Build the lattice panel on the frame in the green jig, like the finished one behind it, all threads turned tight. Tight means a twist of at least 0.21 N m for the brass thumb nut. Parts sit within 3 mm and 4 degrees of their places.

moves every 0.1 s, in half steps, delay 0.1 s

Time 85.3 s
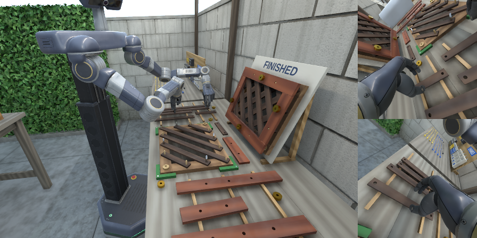C526 R488614528500600500486500599041t515519625i524574625m506575625r490540566l478539559e467573431 L546614547500600499487501599040t515481625i523426626m506426625r490460566l478461559e471566587

L496498495
hold
hold
R497518497 L497518499
R498540494 L498538501
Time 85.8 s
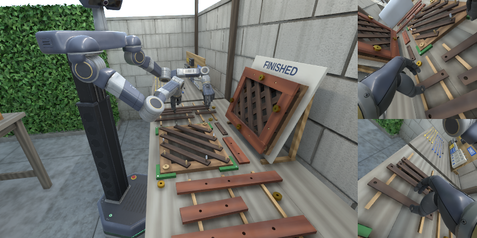C526 R488614528500600500487500599041t515519625i524574626m506575625r490540566l478539559e467573431 L546614547500600499487501599040t515481625i523426626m506426625r490460566l478461559e471567587

R498552494500502500500 L496552502503502501500
R498554496 L496554502
R499546498 L496544500
R497532499e496504502 L497530499
R497514497 L497514499
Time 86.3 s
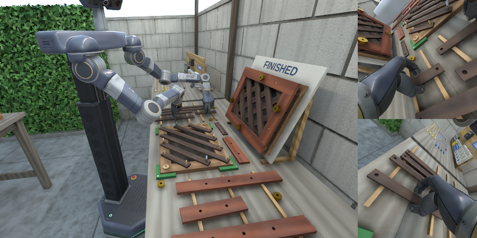C526 R489628527500600500487500599041t515519625i524574625m506575625r490540566l478539559e463578432 L546628547500600500488500599040t515481625i523426626m506426625r490460566l478461559e471571583

R498502496 L497502499
hold
hold
Rt500505500i500495500m500496501 Lt500495500i500505500m500504500
Rt500506500 Lt500494500i500506500m500505500
Rt500506500i500494500m500495500 Lt500494500i500506500m500505500
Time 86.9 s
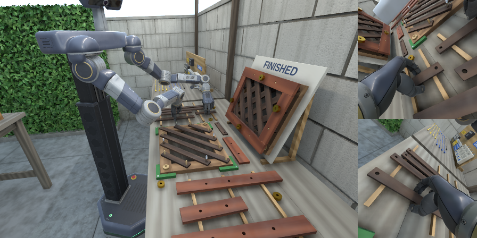C526 R488629527500600500487500599036t515521625i524572626m506573626r490540566l478539559e462578431 L546629547500600500488500599035t515478625i523428626m506428625r490460566l478461559e471571583

Rt500505500i500494500m500494500 Lt500494500i500506500m500505500
Rt499505500i500494500m500494500 Lt500495500i500506500m500505500
Rt499500500i500499500m500494500 Lt500500499i500501500m500505500
Rt500504499i499498499m500499499 Lt500494498i500503499m500501499
Rt501509498i499496499m500498498r500500498l501500499 Lt501489497i500504498m500502498r500499498l501500498
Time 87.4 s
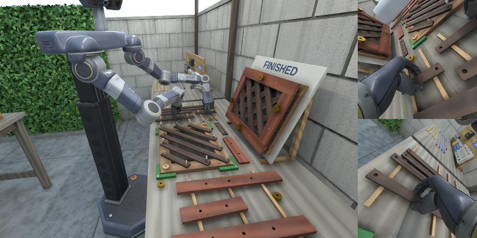C526 R488629527500600500487500599028t515524625i524567626m507566626r490540566l478539559e462578431 L546629547500600500488500599027t515476625i524433626m506434626r490460566l478461559e471571583

Rt501514497i499494499m500496498r500500497l501500497 Lt501485497i499506498m500503498r500500497
Rt501514497 Lm500505498l501500497
Ri499493498m499494498r500500497 Lt501488497r500500497
Rr500500497l501500498 Li499507498r500500497l501500497
Rl501501498
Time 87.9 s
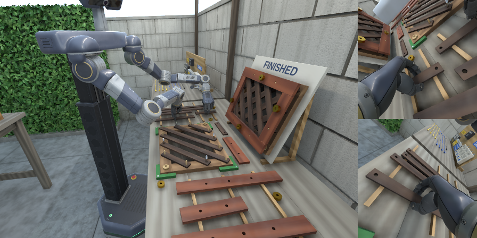C526 R488629527500600500487500599026t515526625i524566626m506567625r490540562l479539556e462578431 L546629547500600500488500599025t515473624i524433625m506433625r491460562l479461556e471571583

Rm500494498r500500497l500500498 Lr500500497l500500498
Rl500500498 Ll500500498
R497498499r500501497l500500498
R497488499 Lr499499498l500499498
R497472499
R499450498r500501498l500501499
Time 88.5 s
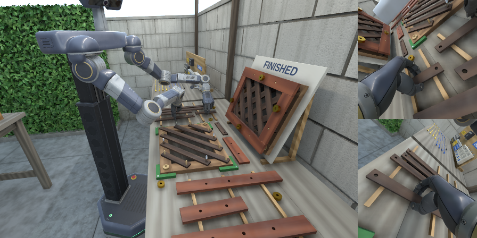C526 R488627527500600500487500599025t515526625i524566626m506567625r490541558l479540553e463577431 L546629547500600500488500599025t515473624i523433625m506433625r490460558l479460553e471571583

R500434496500504500500
R506426478500514500500 Lr500499499l500499499
R512430456500528500500r499501499l500501499
R522452428500548500500e483506435
R531478404500564500500 Lt502488497r500498499l500499499
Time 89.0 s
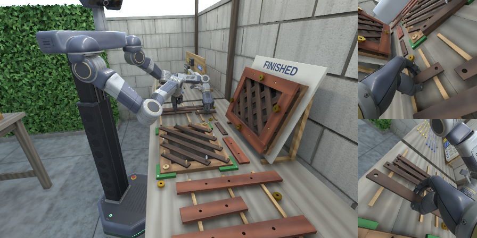C526 R491610520500600500504500600025t515526625i524566626m506567625r490542556l478541551e465574426 L546629547500600500488500599025t515473624i523433625m506433625r490459557l478459551e471571583

R535494394501572502500
R535498392501574502500
R535500392498574501500
R536500391498574501500
R536500391498576501500e443526479
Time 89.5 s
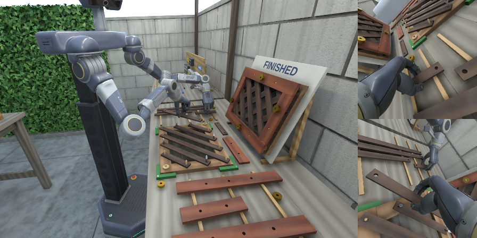C526 R501608491500600501567500574025t515526625i524566626m506567625r490542556l478542551e449583409 L546629547500600500488500599025t515473624i523433625m506433625r490457556l478458551e471571583

R536500391498576501500e453520487
R536502389498574501500e461518495
R537502389498574501500e472514501
R536500391498574501500e486508502
R536502391498576501500e498502501
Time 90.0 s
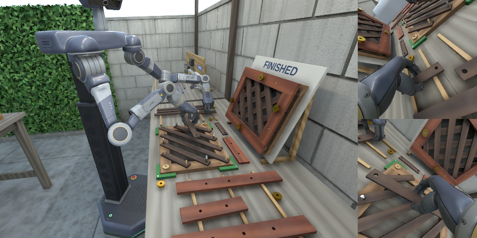C526 R512608460500600501599500511025t515526625i524566626m506567625r490542556l478542551e436589406 L546629547500600500488500599025t515473624i523433625m506433625r490457556l478458551e471571583

R537502389498576501500e509498501
R536502391498574501500e520492500
R532502406498564501500e523488499
R525506422498554501500e523488499
R516516450500534500500
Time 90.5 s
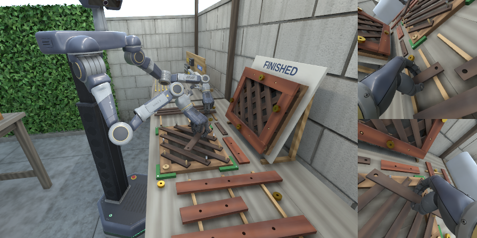C526 R522609432500600501585501447025t515526625i524566626m506567625r490542556l478542551e438589406 L546629547500600500488499599025t515473624i523433625m506433625r490457556l478458551e471571583

R506522478500516500500
R501516491
R499506498
hold
R497500499500500500500
